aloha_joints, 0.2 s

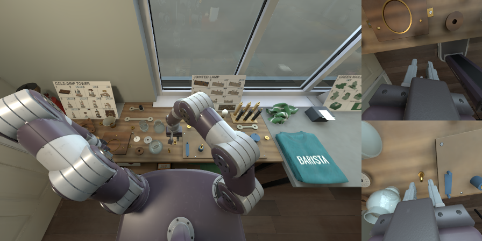R joints -35 32 37 83 -1 27 36, 391 41 80, 0 -1 -100, 0 -100 1, 32. L joints 50 11 34 115 1 20 -70, 250 415 150, 0 -1 -100, -33 -94 1, 26. Torso joints 780. Base. Head 0 54. Camera 15 2 816, 58 0 -81, 0 -100 0
[0.872, 0.201, 0.585, 2.004, 0.010, 0.355, -1.218, 0.27, -0.609, 0.566, 0.653, 1.447, -0.014, 0.473, 0.621, 0.34, 0.780, 0.000, 0.000, 0.000, -0.001, 0.948]

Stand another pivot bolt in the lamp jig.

[0.872, 0.201, 0.585, 2.003, 0.009, 0.356, -1.218, 0.27, -0.607, 0.612, 0.662, 1.419, -0.014, 0.446, 0.620, 0.34, 0.780, 0.000, 0.000, 0.000, -0.001, 0.947]
